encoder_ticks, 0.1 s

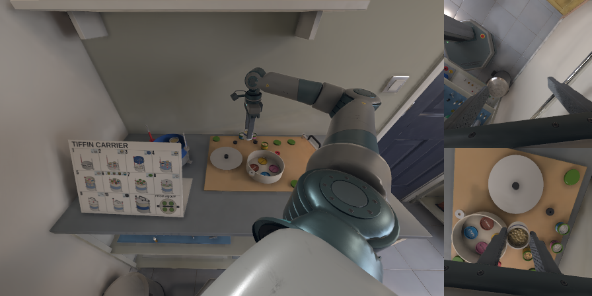R joints 88 86 -82 105 -88 96 -29, 456 -587 1023, -1 0 -100, 74 -67 -1, 49. L joints 61 127 -40 129 120 -99 12, 199 553 1194, 0 0 -100, 0 100 0, 128. Torso joints 730. Base. Head -45 41. Camera 112 -60 1463, 53 -53 -66, -70 -71 0
3048,3030,1116,3245,1042,3143,1718,49,2746,3497,1598,3515,3417,923,2180,128,730,0,0,2048,1541,2519

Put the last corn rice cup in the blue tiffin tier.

3087,2923,1097,3158,1038,3159,1738,46,2746,3497,1597,3514,3417,923,2180,128,730,0,0,2048,1541,2519
